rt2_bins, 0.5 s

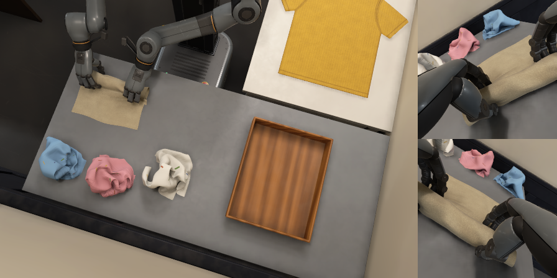R 456 -210 21, 7 20 -98, 100 4 8, 42, tips 17 16 124, 26 75 125, 6 75 125, -15 76 121. L 459 -66 23, 9 -21 -97, -100 3 -9, 38, tips 17 -23 123, 26 -75 125, 6 -78 124, -15 -75 121. Base. Camera 783 347 1165, -19 -6 -98, -30 95 0

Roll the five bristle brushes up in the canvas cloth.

0 128 128 128 128 128 128 205 128 135 128 128 123 128 128 125 128 128 127 128 128 128 128 128 128 128 206 128 128 128 128 130 127 128 131 128 129 134 128 128 128 128
